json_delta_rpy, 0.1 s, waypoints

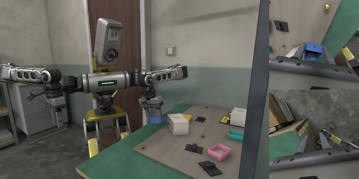R 350 -270 155, 0 0 -100, -89 -45 0, 36. L 396 181 109, 9 19 -98, -80 -57 -18, 55. Base. Camera 1077 -159 434, -92 32 -21, 33 94 -3

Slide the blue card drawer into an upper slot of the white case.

{"right": {"position": {"x": 0.1, "y": 0.5, "z": 0.7}, "rotation": {"roll": 0.0, "pitch": 0.1, "yaw": 0.5}}, "left": {"position": {"x": -11.9, "y": -0.8, "z": 0.1}, "rotation": {"roll": 3.8, "pitch": 2.6, "yaw": -10.9}, "grip": 0.48}}
